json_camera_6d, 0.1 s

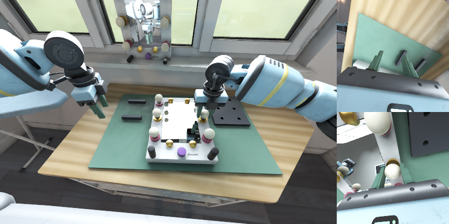R 159 13 498, 1 68 73, 100 2 -3, 39. L -247 -9 426, 1 67 74, -17 -73 67, 50. Base. Camera 460, 0 -67 -74
{"right": {"position": [0.159, 0.013, 0.498], "rotation": [0.039, -0.733, 0.680, 0.999, 0.024, -0.031], "gripper": 0.039}, "left": {"position": [-0.247, -0.009, 0.426], "rotation": [-0.985, 0.131, -0.113, -0.172, -0.726, 0.665], "gripper": 0.050}, "base": [0.000, 0.000, 0.000]}

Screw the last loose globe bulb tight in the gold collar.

{"right": {"position": [0.159, 0.012, 0.498], "rotation": [0.046, -0.732, 0.680, 0.999, 0.029, -0.036], "gripper": 0.050}, "left": {"position": [-0.248, -0.009, 0.425], "rotation": [-0.985, 0.131, -0.112, -0.172, -0.726, 0.665], "gripper": 0.050}, "base": [0.000, 0.000, 0.000]}
